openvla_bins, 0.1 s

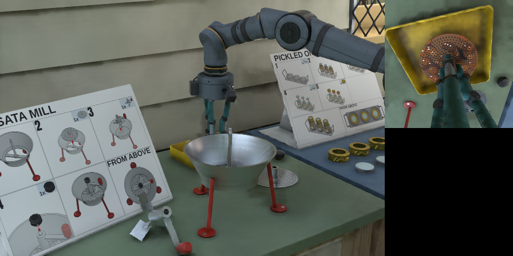R 64 40 1568, 0 94 33, 37 -31 87, 21. Base. Camera 616, 0 -94 -34

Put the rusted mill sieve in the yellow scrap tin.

128 130 129 128 128 128 28 128 128 128
